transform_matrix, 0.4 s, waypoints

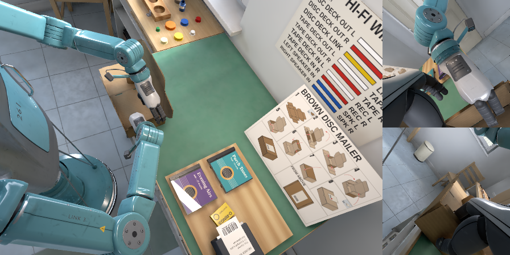R 414 -58 810, 17 8 -98, -2 100 7, 4, tips 15 40 123, 20 59 124, 4 59 125. L 463 -43 896, 9 -4 -99, -19 98 -5, 78, tips 16 -1 124, 21 -95 125, 4 -93 125. Base. Camera 289 -439 1660, 32 32 -89, 87 -47 14
right matrix: -0.984 -0.025 0.174 0.414 -0.011 0.997 0.077 -0.058 -0.175 0.074 -0.982 0.810; gripper: 0.004; thumb: 0.015 0.040 0.123; index: 0.020 0.059 0.124; middle: 0.004 0.059 0.125
left matrix: -0.978 -0.187 0.094 0.463 -0.191 0.981 -0.035 -0.043 -0.086 -0.052 -0.995 0.896; gripper: 0.078; thumb: 0.016 -0.001 0.124; index: 0.021 -0.095 0.125; middle: 0.004 -0.093 0.125
base: 0.000 0.000 0.000

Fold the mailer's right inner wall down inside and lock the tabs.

right matrix: -0.985 -0.023 0.170 0.414 -0.011 0.998 0.069 -0.060 -0.172 0.066 -0.983 0.804; gripper: 0.000; thumb: 0.016 0.051 0.119; index: 0.021 0.050 0.122; middle: 0.004 0.055 0.124
left matrix: -0.984 -0.144 0.106 0.468 -0.158 0.978 -0.135 -0.065 -0.085 -0.150 -0.985 0.894; gripper: 0.065; thumb: 0.015 -0.008 0.124; index: 0.021 -0.088 0.125; middle: 0.004 -0.085 0.125
